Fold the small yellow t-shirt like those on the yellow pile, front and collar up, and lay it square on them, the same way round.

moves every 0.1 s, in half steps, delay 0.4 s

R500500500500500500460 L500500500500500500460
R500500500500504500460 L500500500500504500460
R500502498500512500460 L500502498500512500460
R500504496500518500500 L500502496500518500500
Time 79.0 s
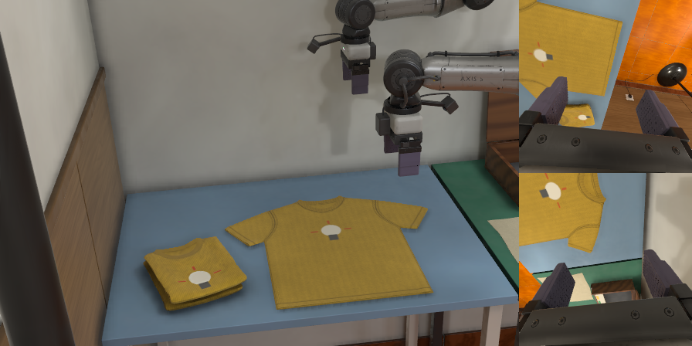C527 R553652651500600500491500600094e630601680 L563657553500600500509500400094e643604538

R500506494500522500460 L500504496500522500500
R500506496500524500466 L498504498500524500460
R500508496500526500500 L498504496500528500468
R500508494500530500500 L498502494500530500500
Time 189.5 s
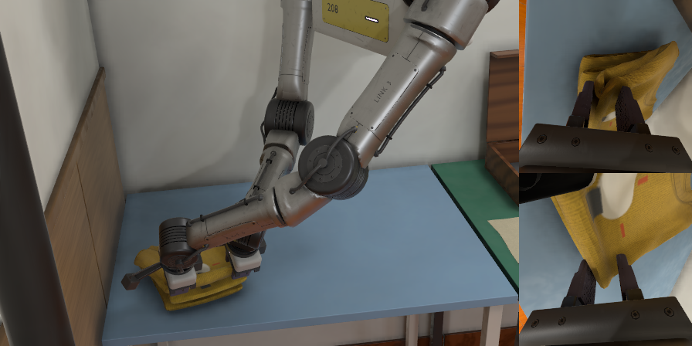C527 R478714554482585550471447580032e511654607 L446714543482585550472447580032e527637512

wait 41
R500500498 L500498498
R504496492496500498500 L504496492496498498500
R507492484492498496500 L509492485492498496500
R509488481488496495500 L511488477488496495500
R509484481488496495509 L512482475488496495508
R509474483488496495500 L509474477488496495500
R507464484490496495523 L509466481490496495523
R505454490492496496500 L507454484490494495500
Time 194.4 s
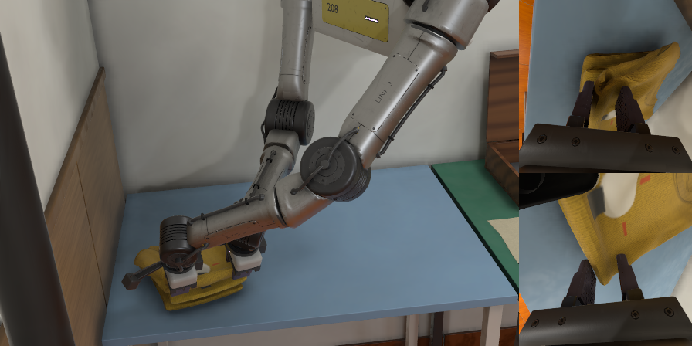C527 R479713553483586547470450581032e511654607 L447713541483586547470450581032e528637510

R502446496492496498531 L505446490492494496527
R500438502492496498500 L500438496492496496500
R498442504492496498500e485504519 L498442502492498498500
R498466502e455500519 L498464502
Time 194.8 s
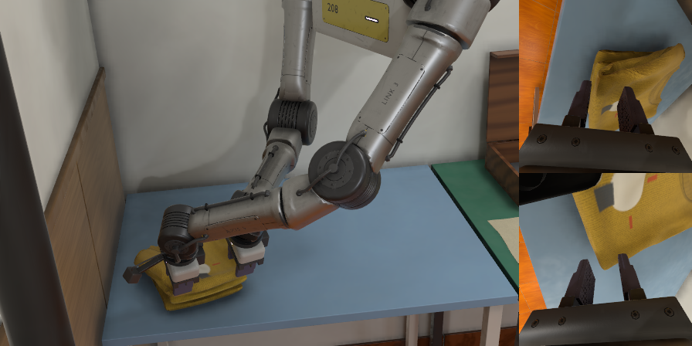C527 R480708549484591539466458584039e513655608 L449708537484591539466458584042e531636502

R498488502498500498500e431494518 L500488502
R498500502e423488515
Re421482511
Re421476507
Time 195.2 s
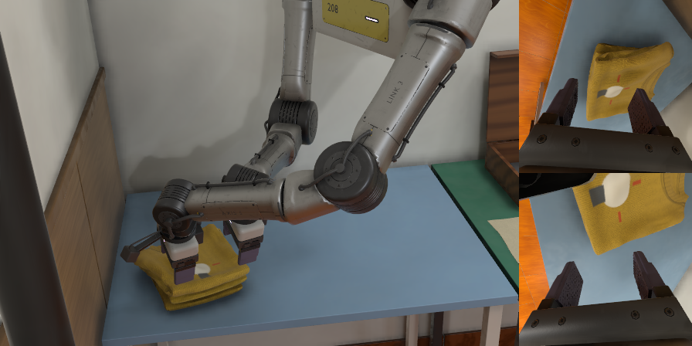C527 R481696549485593533463463585070e512656611 L450696535485593533463464585069e532633496

Re422472503
Re424468499
Re426464496
Re428460492
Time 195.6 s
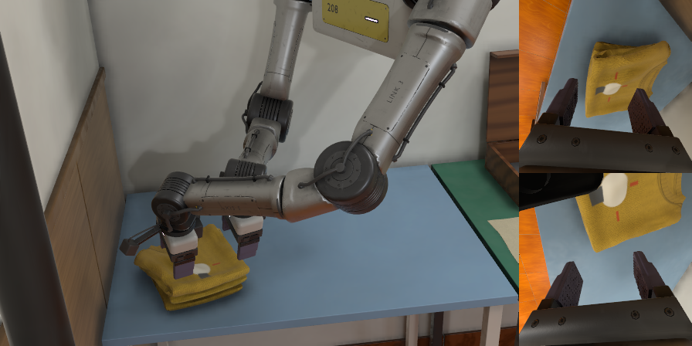C527 R480695549486593532462464586070e498654615 L450695536485593533462464585069e532633495

R500500500500500500500e431456486
Re435452482
Re437448478
Re441444474
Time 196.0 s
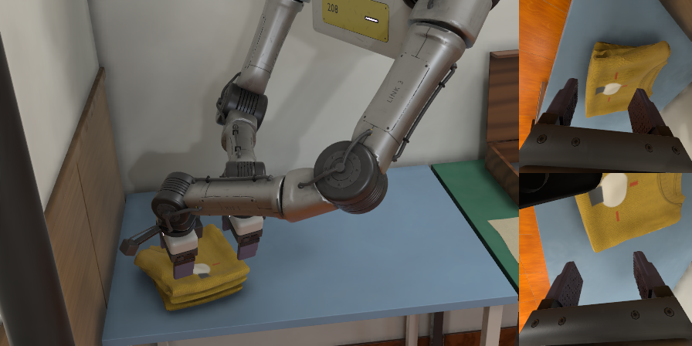C527 R480695549485593533462464585070e482647615 L450695536485593533463464585069e532633495

Re446440469
Re450436465
Re456436461
R500492500500500498515e460434462 L500492500500500498515
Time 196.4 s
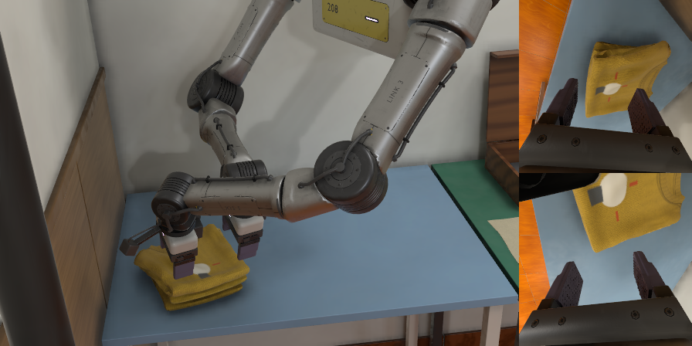C527 R480695549485593533462464585070e469638612 L450695536485593533463464585069e532633495

R498470502498500498500e461440480 L498470504498500498500
R496452506496500498524e468456500 L496452506496500498524
R496452508e475472511 L496452508
R498464506 L498464506
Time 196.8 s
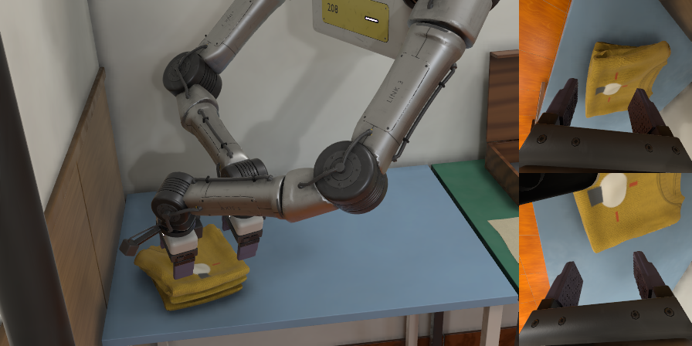C527 R480695549485593533462464585070e458625606 L450695536485593533463464585069e532633495

R500482502 L500482502
R500492500
L502500502
hold
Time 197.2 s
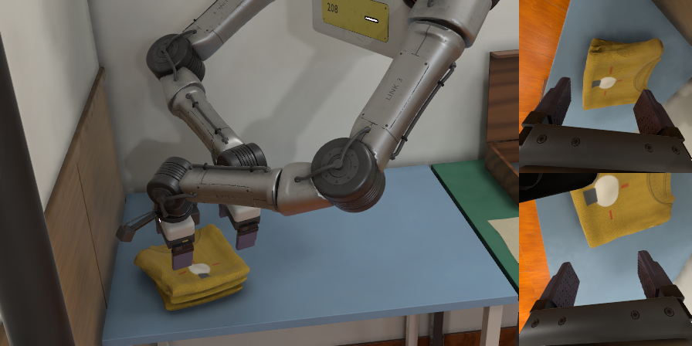C527 R480687550486594531462466586085e451615604 L449687537486594531462466586091e531631493

hold
R504498506498500500500 L496500504498500504500
R509494515494500502500 L492498508496498508500
R513492523492500504500 L489498511493496510500
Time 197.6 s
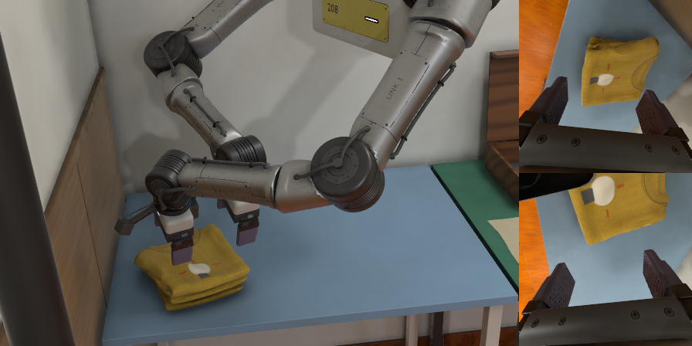C527 R480685551486594531462466586094e450614605 L449685537487594531462466586093e531630492

R513490525492498504500 L489498511493496512500
R514488527490498501500 L487498511491494513500
R516486529488498503500 L485496513489494513500
R518486533488498503500 L485496515489494515500
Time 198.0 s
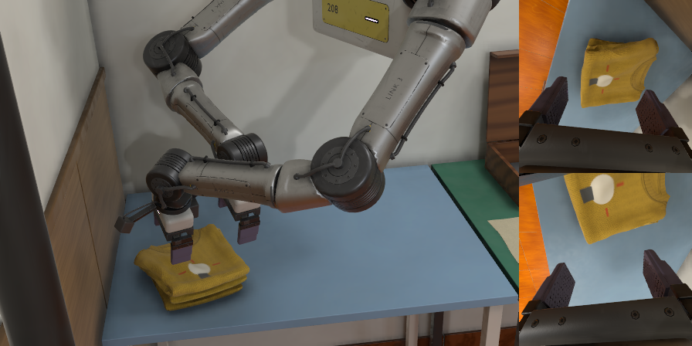C527 R481684552486595529462467587094e450614606 L448684538484594530462467586093e531630493

R520484533488498503500 L485494515489494515500
R520484531488498503500 L485496513489494515500
R518486531488498503500 L485496513489494515500
R516488529488498503500 L487496513491496513500
